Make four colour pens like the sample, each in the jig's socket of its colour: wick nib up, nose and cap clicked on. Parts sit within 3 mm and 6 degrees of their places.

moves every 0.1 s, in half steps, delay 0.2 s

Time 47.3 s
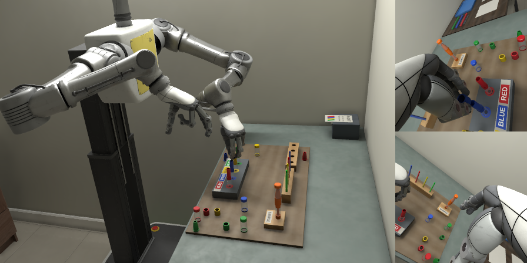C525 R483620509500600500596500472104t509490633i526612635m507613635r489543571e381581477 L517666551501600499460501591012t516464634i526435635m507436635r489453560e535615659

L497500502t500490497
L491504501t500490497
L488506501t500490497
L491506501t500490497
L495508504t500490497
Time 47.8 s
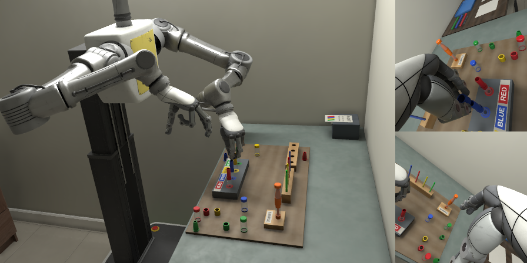C525 R483620509500600500596500472104t509490633i526612635m507613635r489543571e381581477 L516666550501600499460501592012t516464634i526435635m507436635r489453560e535616659

L498510504t500490497
L500510503t499490497
L498508501t499490497
L497508502t499490497
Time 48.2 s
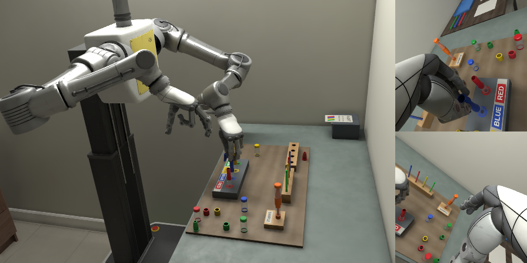C525 R483620509500600500596500472104t509490633i526612635m507613635r489543571e381581477 L515669550501600499460501592012t516464634i526435635m507436635r489453560e534617659

L497508502t499490497
L500510503t499490497
L500510503t499490497
L500510503t499490497
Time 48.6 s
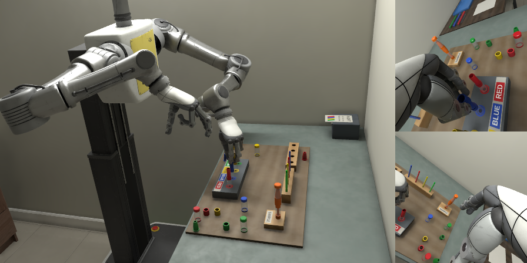C525 R483620509500600500596500472104t509490633i526612635m507613635r489543571e381581477 L515671550501600499460501592012t516464634i526435635m507436635r489453560e533619659

L500510503t499490497
L498510504t499490497
L498508504t499490497
L498508501t499490497
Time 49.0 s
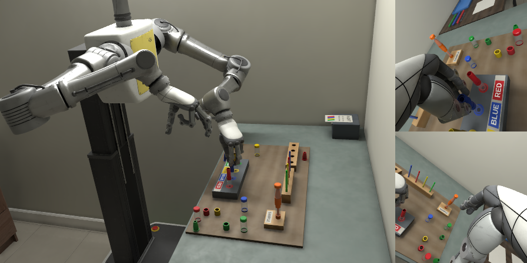C525 R483620509500600500596500472104t509490633i526612635m507613635r489543571e381581477 L515674550501600499460501592012t516464634i526435635m507436635r489453560e532621659

L498508501t499490497
L498510504t499490497
L498506504t499490497
Lt499491497
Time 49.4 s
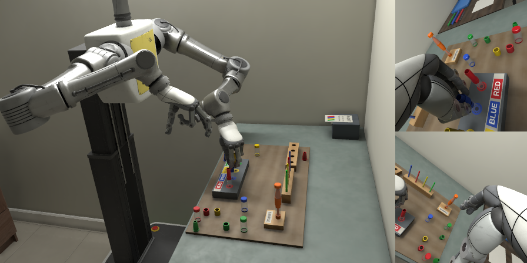C525 R483620509500600500596500472104t509490633i526612635m507613635r489543571e381581477 L515676550501600499460501592012t516464634i526435635m507436635r489453560e532622659

Lt499491497
Lt499490497
Rt500503501i500499500m500499500 Lt499491498
R502506503500502500500t501506501i500495501m500496500 L500500503t499496499i500502499m500502499
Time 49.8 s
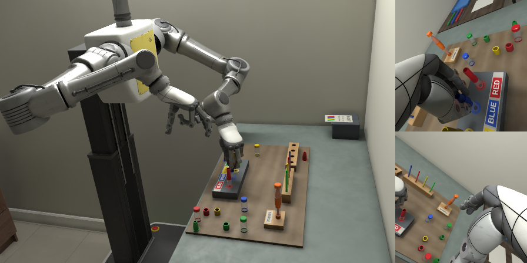C525 R483620509500600500596500472104t509490633i526612635m507613635r489543571e381581477 L515677550501600499460501592012t516464634i526436635m507436635r489453560e532622660

R507516502500506500500t501509500i500492500m500493500 Lt500501500i500499500m500499500
R511530502499510498500t502510500i500491500m500490500 L500500503
R514542502499512498500t502509500i500491500m500489500 Li500499500m500499500
R517552503500516500500t502510500i500490500m500489500 Lt500501500i500499500m500499500
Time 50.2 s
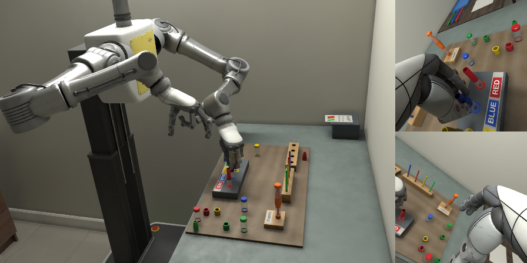C525 R484623509500600500595500469092t510498634i526605636m506607635r489543571e383579477 L515677550501600499460501592014t516465635i526435635m507435635r489453560e531622660

R518562501500520500500t502510500i500489500m500489500 Lt500502500i500498500m500498500
R518570501500522500500t502511500i500489500m500490500e543552491 L498488501t499505500i500494500m500494500r500501502e506488495
R517572503500524500500t502510500i500490500m500489500e541586495 L498472501t499506500i500493500m500493500r500502505
R517572503499524498500t502510500i500490500m500489500 L501450504500498500500r500503507
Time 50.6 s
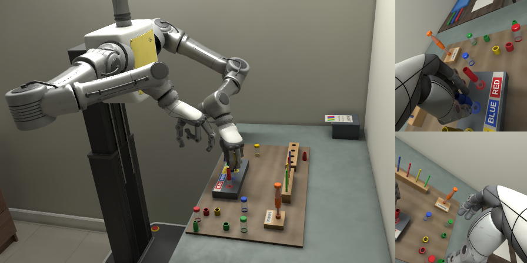C525 R488636508500600500590500456066t512510634i526592636m506593635r489543571e391583474 L515677550501600499460501592018t516467634i526433635m507433635r489453560e532622659

R515572504499524498500t501508500i500495500m500490500 L503432510500496500500r500502507
R514572505497524500500t500502500i500495500m500495500 L517430530501490502500r500501505
R514572502497526500500t500502500i500496500m500497500 L536436556501482502500r500500504e525464541
R514574502498526501500t500505499i500496499m500497499 L549448573500476500500e524470560
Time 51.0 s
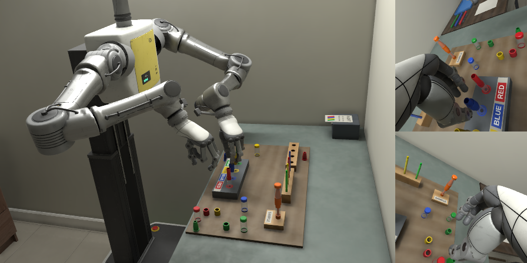C525 R492653508500600501581500441043t514522634i526581636m506580635r489543571e399602476 L516665552501600499457501590029t515472634i526427635m507427635r489457568e536615661

R512574503500524500500t500499500i500499500m501500500 L555458582500474500500e520478567
R511574502499524498500t500501500m501500500 L558468586501474502500e514482574
R508572501497522500500t500510498i499495499m500495499r500500499 L556474588503474500500e510482575
R507564502498520501500t500499500i500499500m499500500 L556478588503474500500e505484575
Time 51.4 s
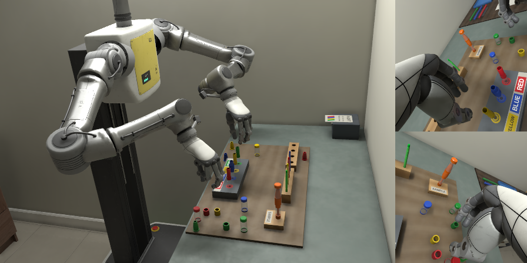C525 R496669508500600501568500427038t514523634i526578635m507578635r489543571e404619481 L527655567500600498442501581029t515472634i526427635m507426635r489456571e540610677

R507558502500516500500t500498500i500501500m500501500r501500500 L559484588502472499500e502486578
R498486507500496500500t499495501m500503501r500500501 L498496504500500500500
Rr500500501 L499494506
hold
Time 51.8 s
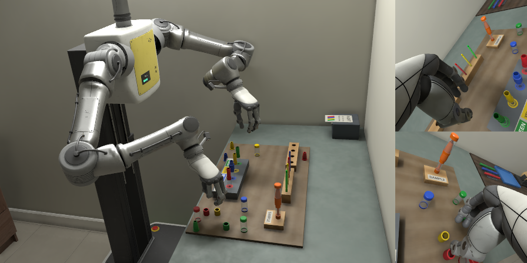C525 R497682508499600501558501419037t514524633i525577635m507577635r489543571e406625484 L533652576500600499434500576030t515472634i526427635m507426635r489456571e540609683

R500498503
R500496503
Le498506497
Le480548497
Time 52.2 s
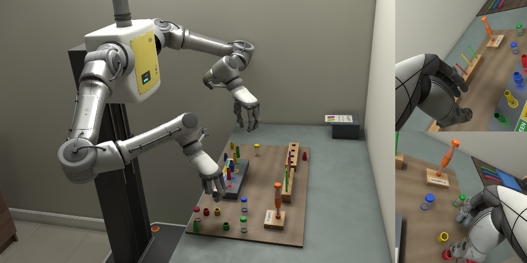C525 R497678508500600500561501421038t514523634i525578635m507578635r489543571e406624483 L533652576500600499434501575030t515472634i526427635m507426635r489456571e541608683

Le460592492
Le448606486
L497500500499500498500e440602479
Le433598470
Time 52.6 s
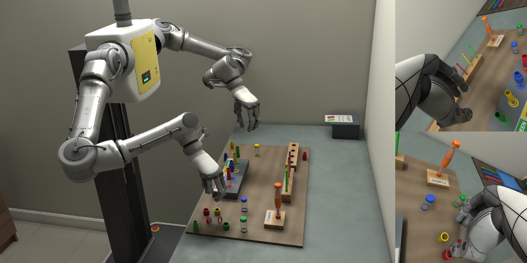C525 R497678509500600500562500421038t514523634i525578635m507578635r489543571e405624483 L533652577499600499434501576030t515472634i526427635m507426635r489456571e533624681

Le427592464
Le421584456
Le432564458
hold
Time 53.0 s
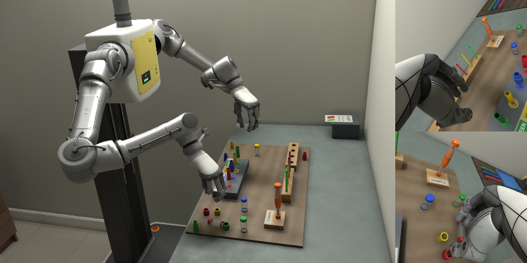C525 R497678508500600500562501421038t514523634i525578635m507578635r489543571e405624483 L533652576500600498435501576030t515472634i526427635m507426635r489456571e517644674

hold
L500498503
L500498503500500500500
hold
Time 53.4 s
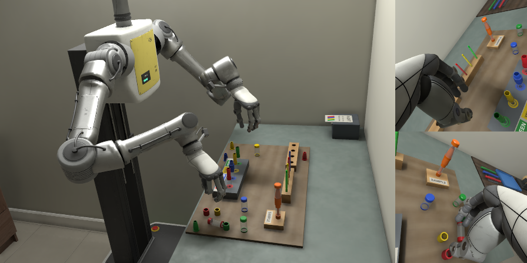C525 R497678508500600500562501421038t514523634i525578635m507578635r489543571e406624483 L533652576500600498434501576030t515472634i526427635m507426635r489456571e513648671

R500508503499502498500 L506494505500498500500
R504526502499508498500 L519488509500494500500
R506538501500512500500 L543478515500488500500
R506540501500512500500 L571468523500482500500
